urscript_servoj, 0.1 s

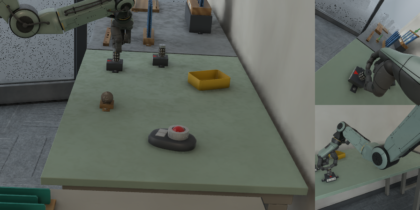R joints 8 36 74 36 -98 -68, 702 37 819, 0 0 -100, 37 93 0, 7, tips 15 38 129, 29 73 131, 8 54 84, -13 51 75. Torso joints 564. Camera 83 -1817 1416, 37 85 -38, 93 -37 6
servoj([0.1415, 0.6202, 1.2918, 0.6342, -1.7071, -1.1807])
rq_move(240)
set_thumb([0.015, 0.038, 0.129])
set_index([0.029, 0.073, 0.131])
set_middle([0.008, 0.054, 0.084])
set_ring([-0.013, 0.051, 0.075])
set_torso([0.564])

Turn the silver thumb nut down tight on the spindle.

servoj([0.1407, 0.6188, 1.2945, 0.6334, -1.7069, -1.1795])
rq_move(255)
set_thumb([0.024, 0.042, 0.127])
set_index([0.025, 0.069, 0.129])
